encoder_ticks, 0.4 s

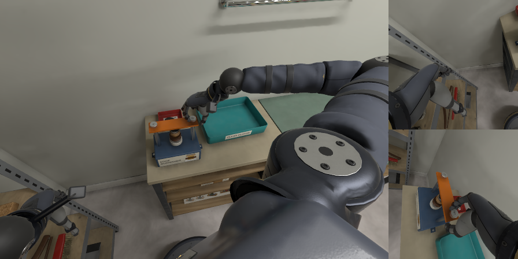R joints 79 94 -93 127 71 -42 18, 421 -351 219, 1 0 -100, 94 35 1, 41, tips 16 22 124, 24 72 126, 9 83 127, -10 40 66, -21 39 59. L joints 33 33 -48 137 18 -107 60, 419 124 201, 0 0 -100, -100 0 0, 96, tips 15 12 123, 21 -106 124, 4 -106 125, -13 -107 122, -28 -104 102. Torso joints 776. Base. Head -43 50. Camera 103 -47 683, 47 -44 -77, -68 -73 0
2951,3121,986,3490,2856,1567,2258,41,16,22,124,24,72,126,9,83,127,-10,40,66,-21,39,59,2418,2425,1497,3603,2257,830,2729,96,15,12,123,21,-106,124,4,-106,125,-13,-107,122,-28,-104,102,776,0,0,2048,1559,2619

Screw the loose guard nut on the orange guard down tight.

2967,3083,980,3468,2839,1547,2289,34,16,22,124,24,70,125,6,72,125,-10,40,66,-21,39,59,2415,2427,1498,3605,2255,832,2729,96,15,12,123,21,-106,124,4,-106,125,-13,-107,122,-28,-104,102,777,0,0,2047,1560,2619
